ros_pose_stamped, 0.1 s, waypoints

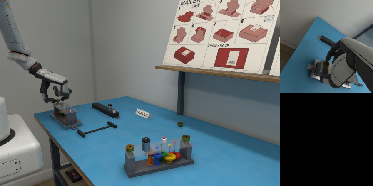R 395 458 75, 4 0 -100, 98 -18 4, 14, tips 24 41 155, 27 89 157, 9 63 98, -14 59 88, -31 58 79. Base. Camera 93 -605 361, 61 76 -23, 78 -62 -1
pose: {position: {x: 0.3952, y: 0.4583, z: 0.0752}, orientation: {x: 0.769, y: 0.639, z: 0.017, w: 0.013}}
gripper: {position: 0.0135}
thumb: {thumb_x: 0.0236, thumb_y: 0.0414, thumb_z: 0.1548}
index: {index_x: 0.0268, index_y: 0.0892, index_z: 0.1568}
middle: {middle_x: 0.0088, middle_y: 0.0634, middle_z: 0.0982}
ring: {ring_x: -0.0141, ring_y: 0.0593, ring_z: 0.0884}
little: {little_x: -0.0310, little_y: 0.0577, little_z: 0.0793}
base: {forward: 0.0000, left: 0.0000, turn_left: 0.000}

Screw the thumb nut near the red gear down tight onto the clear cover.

pose: {position: {x: 0.3953, y: 0.4579, z: 0.0752}, orientation: {x: 0.770, y: 0.638, z: 0.010, w: 0.010}}
gripper: {position: 0.0077}
thumb: {thumb_x: 0.0096, thumb_y: 0.0464, thumb_z: 0.1548}
index: {index_x: 0.0398, index_y: 0.0842, index_z: 0.1568}
middle: {middle_x: 0.0088, middle_y: 0.0633, middle_z: 0.0968}
ring: {ring_x: -0.0141, ring_y: 0.0593, ring_z: 0.0886}
little: {little_x: -0.0302, little_y: 0.0578, little_z: 0.0784}
base: {forward: -0.0001, left: -0.0005, turn_left: 0.000}
